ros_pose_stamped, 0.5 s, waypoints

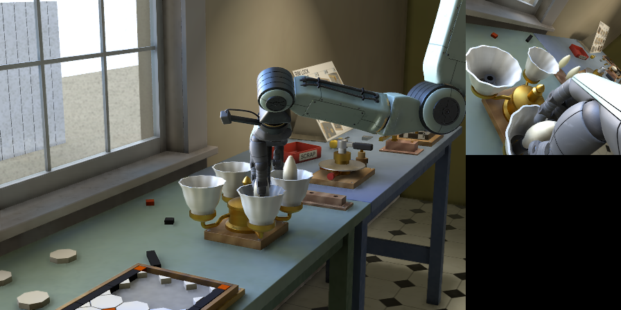R 510 -81 954, 1 -1 -100, -10 -99 1, 24, tips 20 35 148, 31 77 150, 8 78 150, -13 52 67. Base. Camera 712 1388 1377, -9 -97 -23, -100 10 0
pose: {position: {x: 0.5098, y: -0.0807, z: 0.9540}, orientation: {x: 0.999, y: -0.051, z: 0.005, w: 0.003}}
gripper: {position: 0.0240}
thumb: {thumb_x: 0.0203, thumb_y: 0.0346, thumb_z: 0.1483}
index: {index_x: 0.0306, index_y: 0.0775, index_z: 0.1497}
middle: {middle_x: 0.0079, middle_y: 0.0779, middle_z: 0.1498}
ring: {ring_x: -0.0134, ring_y: 0.0520, ring_z: 0.0670}
base: {forward: 0.0000, left: 0.0000, turn_left: 0.000}

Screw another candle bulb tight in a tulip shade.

pose: {position: {x: 0.5091, y: -0.0805, z: 0.9539}, orientation: {x: 0.994, y: -0.112, z: -0.001, w: 0.002}}
gripper: {position: 0.0092}
thumb: {thumb_x: 0.0198, thumb_y: 0.0516, thumb_z: 0.1433}
index: {index_x: 0.0292, index_y: 0.0682, index_z: 0.1466}
middle: {middle_x: 0.0075, middle_y: 0.0675, middle_z: 0.1458}
base: {forward: -0.0001, left: 0.0000, turn_left: 0.000}
